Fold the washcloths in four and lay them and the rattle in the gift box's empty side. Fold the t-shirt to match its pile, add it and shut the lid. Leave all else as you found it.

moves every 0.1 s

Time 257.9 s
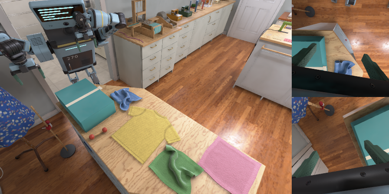C544 R327636429500600499583500556110e261585468 L390626513501600500583499556110e449590560

hold
L510494496498499499500
L527485491496498496500
L538479488494498495500
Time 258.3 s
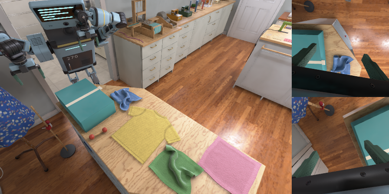C544 R327636429501600499583500556110e261585468 L398621510504600496582499557110e450589562

L539478487493497495500
L539478487494497494500
L539478487494497494500
L538479487493497494500e502495511
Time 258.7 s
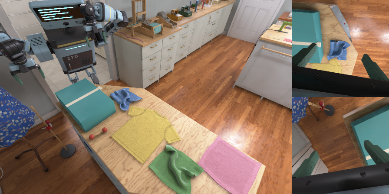C544 R327636429501600499583500556110e261585468 L415612503512598486579499561110e453589567

L539478487493497494500e501494510
L539478487494497494500e500496507
L540478487494497494500e500497505
L539478487493497494500e499496504
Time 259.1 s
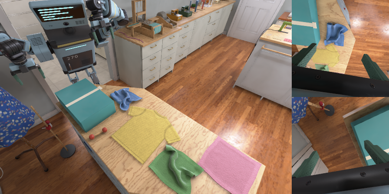C544 R327636429500600499583500556110e261585468 L432602497521595477576498565110e453587570

L539477487493498494500e498496503
L539478487493498494500e498496501
L539478487493497494500e497496500
L539477486493497494500e495495498
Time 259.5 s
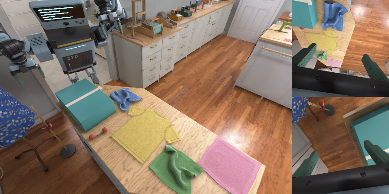C544 R328636429500600499583500556110e261585468 L450591491530590468574499568110e452585571

L538478486493497494500
L527484491495498496500
L512493496498499498500
hold
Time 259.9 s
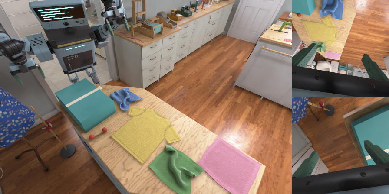C544 R328636429500600499583500556110e261585468 L459586487535587464572500569110e450584569

hold
hold
hold
hold
B503504496
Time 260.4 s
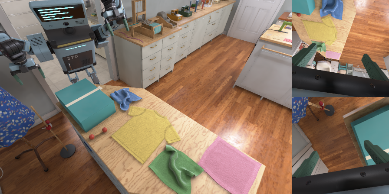C544 R327636429501600499583500556110e261585468 L459586487535587464572500569110e450584569

B507510490
B511517484
B514523478
B518528474
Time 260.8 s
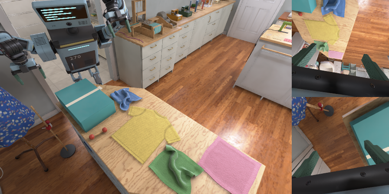C544 R329636430501600499586500551110e264585472 L463586480533587462576500565110e457584564

B520531471
B521532469
B522532468
B521531469
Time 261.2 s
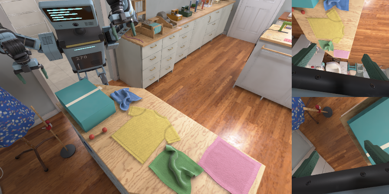C544 R332636430500600499591500542110e271585478 L470586468529587459582500558110e472584552

B519529472
B516525476
B513520480
B509514486
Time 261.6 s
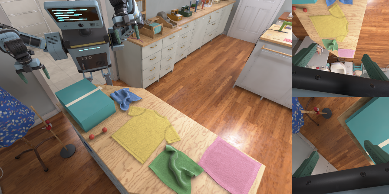C544 R334636430500600499593500536110e277585483 L475586458526587457586500552110e483584541

B505508492
hold
B501500500
B501501499
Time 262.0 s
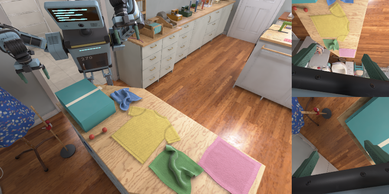C544 R334636430500600499594500535110e278585484 L474586457526587457586500551110e485584538

B501502498
B502503497
B503504496
L500500500 B503505496
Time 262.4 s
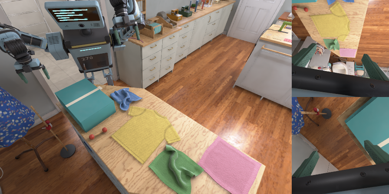C544 R334636430500600499594500534110e278585484 L475586455525587457587500550110e486584537

B503505495
B504506494
B504507494
B504507494
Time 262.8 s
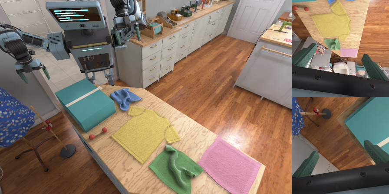C544 R335636430500600499595500533110e280585485 L476586453524587456587500549110e489584535

B504507493
B505507492
B505508492
B505509492
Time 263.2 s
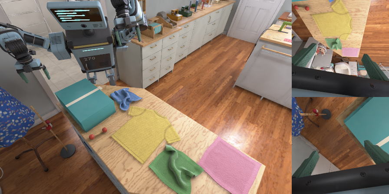C544 R335636430500600499595500530110e282585486 L477586449523587456589500547110e492584531

B506509492
B506509492
B506508492
B506508491
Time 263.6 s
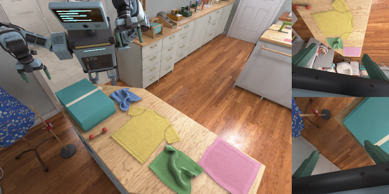C544 R336636430500600499596500528110e284585488 L479586446522587455590500544110e495584527

B505509491
B505509492
B505509492
B506509492
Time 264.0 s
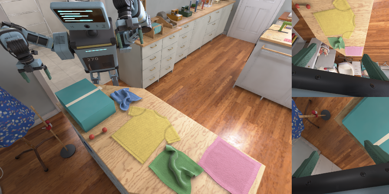C544 R337636430500600499597500525110e286585489 L480586442521587455591500542110e498584523

B505508492
B505507493
B505507493
B504507493
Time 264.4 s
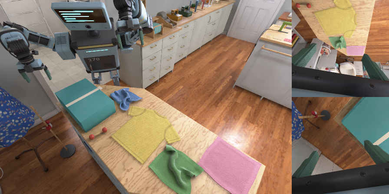C544 R337636430500600499597500523110e288585490 L480586439520587454592500540110e501584519

B504506494
B504506495
B503505495
B502504496
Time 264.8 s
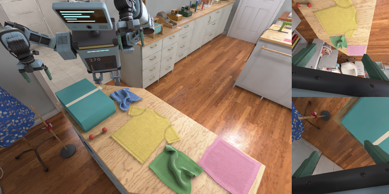C544 R338636430500600499598500522110e290585491 L481586436519587454592500538110e503584516

B502504497
B502503497
B502502498
B501501499
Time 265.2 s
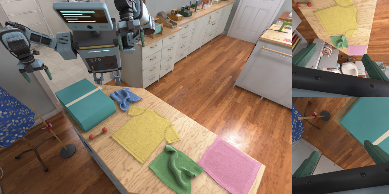C544 R338636430500600499598500521110e291585491 L481586435519587454593500538110e504584515

hold
hold
hold
hold
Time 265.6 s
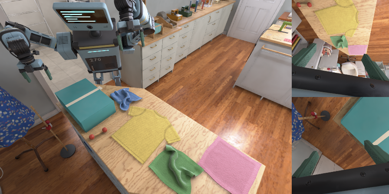C544 R338636430500600499598500521110e291585491 L481586435519587454593500538110e504584515

hold
hold
hold
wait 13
R500496500 L500496501e500502496
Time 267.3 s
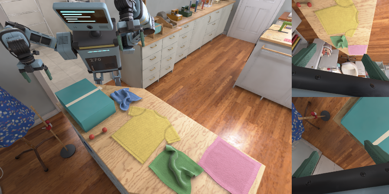C544 R338636430500600499598500521110e291585491 L481586435519587454593500538110e504584515

R500489501e501488503 L500489501e500502491
R500482501499500500500e502479505 L499481501499500500500e498496490
R500476500e503475505 L500476502e495491491
R500471501e504475505 L500471502e491487492
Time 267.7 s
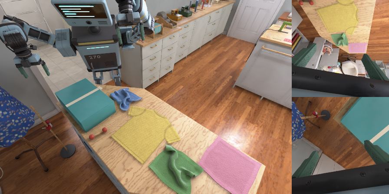C544 R338626431500600498598500521110e292577493 L481576436519586453593501538110e503582511

R500474501e503475505 L500474501e492485495
R500477500499500500500e502475505 L499476501499500499500e494483498
R500479500e502476504 L500479501e495484499
R499479501e503476504 L500479502e494483500
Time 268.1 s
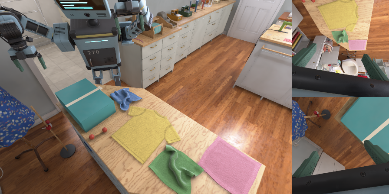C544 R338615431500600497598500521110e293566495 L481565437519586452593500537110e499575509

R499480501e503477504 L500480501e494483501
R500481500e504477504 L500481500e492483501
R500480500e505477504 L500480500e490483502
R500482500e505479504 L500483499e489484502
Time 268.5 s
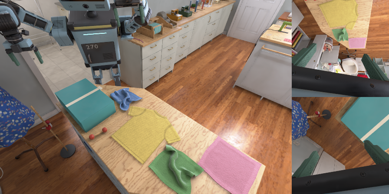C544 R338606431500600497598500521110e295556497 L481555437519586452593500537110e496567510

R501487499e507481502 L500488497501500500500e488487502
R501495498501500500500e508485500 L501496495e488491502
R500503497502500500500 L502505494502500500500e492499499
R500505497 L501506495
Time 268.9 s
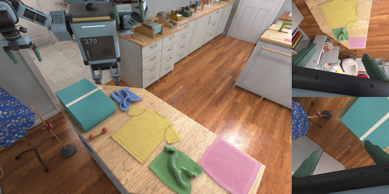C544 R338605430500600499598500521110e298549497 L481555435519587454593500537110e491562511

hold
hold
hold
hold
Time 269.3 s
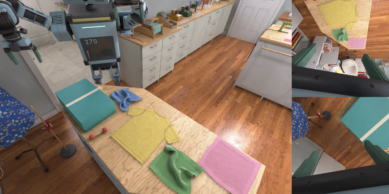C544 R338605430500600499598500521110e298550496 L481555435519587454593500537110e491563510

R500499500
R498498500500501500500
R494497501499503501500
R490496503499504501500 L500498502
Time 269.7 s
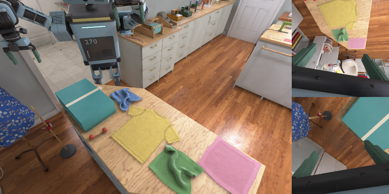C544 R336604430499600499598501518110e297550497 L481555435519587454593500537110e491563510

R488495504498505501500
R485494503498506501500
R482494504498508501500
R479494506497509501500
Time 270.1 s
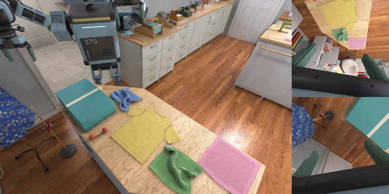C544 R329602432498600496600503507110e293549501 L481555435519587454593500537110e491563510

R476493507497510501500
R475493508497511502500
R474495509497513501500
R473496511496514501500e479505518
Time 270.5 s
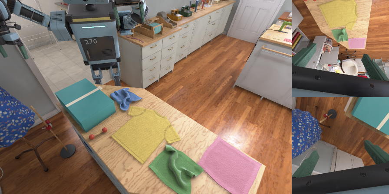C544 R318600436495600491599504489110e286549508 L481555435519587454593500537110e491563510

R472496512496514500500
R471498513496514500500
R472499513496515499500
R474501514496515498500
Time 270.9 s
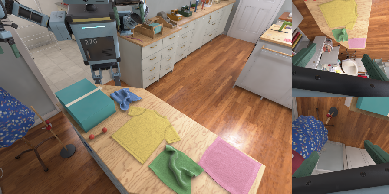C544 R305599442494599486594501466110e276553517 L481555435519587454593500537110e491563510

R475503514495515497500
R478506512495515496500
R480509510495514493500
R484511508495513491500
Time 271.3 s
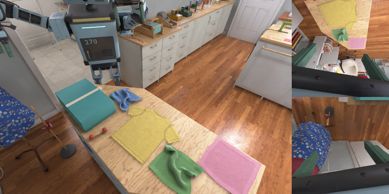C544 R296602448499598479584490447110e266561527 L481555435519587454593500537110e491563510

R488513505496512489500
R493514502496510486500
R499516497496508484500e483542507
R506517492495506482500e488543501
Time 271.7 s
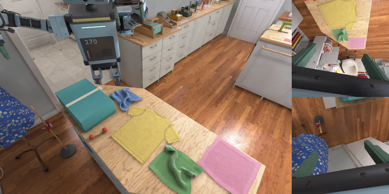C544 R293609447517594471571468437110e257579531 L481554435519587454593500537110e491563510

R513515489496504481500
R520515486496501480500e497548488
R527511483496500480500e502547485
R535510481497498481500
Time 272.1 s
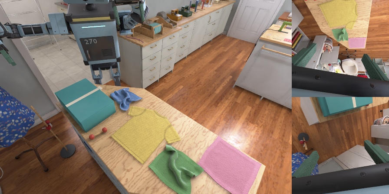C544 R303615441544583465556445438110e255599527 L481554435519587454593500537110e491563511

R542509481498496482500
R550503481499496482500e516536472
R557504484502495483500e521531468
R562502488504493485500e527527463
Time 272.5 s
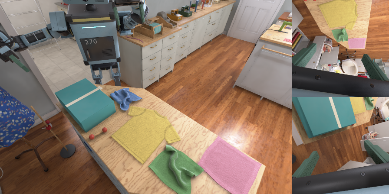C544 R326617433567568470544432442110e263616513 L481555435519587454593500537110e491563510

R568501493507492487500e531521461
R573502498510491491500e535514460
R575501504512491495500e539507459
R575500511512490499500e541500461
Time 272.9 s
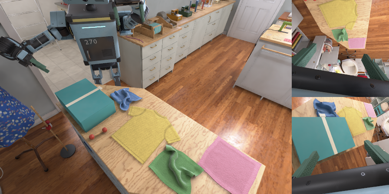C544 R355618431577563488544435438110e278623495 L481555435519587454593499537110e491563510

R574501517512490503500e543494463
R570499521511490506500e544488466
R566499525509491509500e544483470
R560500528507492511500e544478474
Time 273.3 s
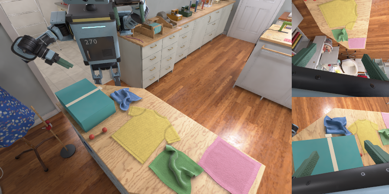C544 R390618441569571513560453436110e298618479 L481555435519587454593500537110e491563510

R555500529505493513500e544474478 L500500500
R550501530503494515500e544471481
R544502529501495517500e544469485
R537504527499497517500e541468490
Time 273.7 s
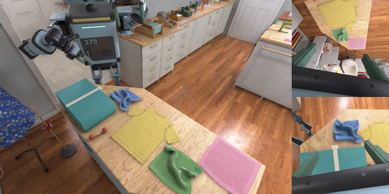C544 R411619454549585521575472440110e317606470 L481555435519587454593499537110e491564510

R531504526497498517500e539467494
R525505523496499517500e537468498
R521506520494501517500e536468501
R517505516492502516500e533468504
